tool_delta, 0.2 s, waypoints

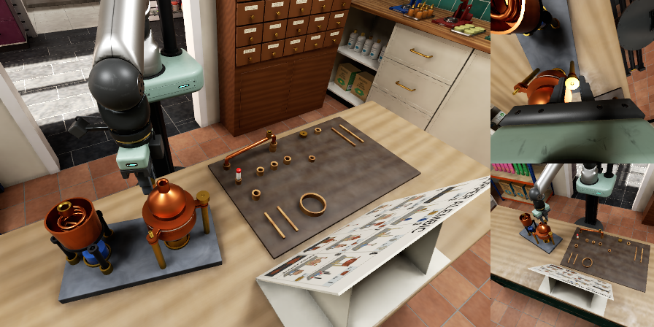R -188 432 386, 1 100 0, -15 0 99, 26. Base. Camera 588, 2 69 72, 100 -4 0

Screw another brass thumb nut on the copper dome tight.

R501500501501500600475 B500500500
